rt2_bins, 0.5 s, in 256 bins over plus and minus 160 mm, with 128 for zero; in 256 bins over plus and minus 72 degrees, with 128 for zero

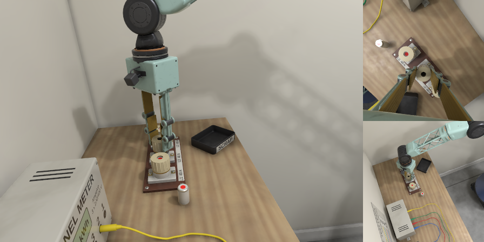R 1024 -236 79, 0 0 -100, 66 -75 0, 48. Camera 985 364 421, -4 -90 -43, -100 8 -6

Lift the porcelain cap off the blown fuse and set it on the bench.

0 128 128 130 128 128 185 204
